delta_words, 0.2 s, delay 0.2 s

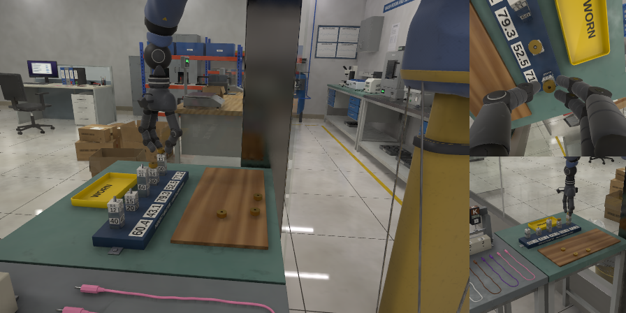R -220 250 868, 0 100 -1, -88 0 47, 27, tips 0 -25 177, 15 25 178, -15 24 178. Base. Camera 373, 1 31 95, 100 -3 0

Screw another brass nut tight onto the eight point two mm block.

R away 1 ccw 22 close 9t500505500i500496500m500495500 B500500500
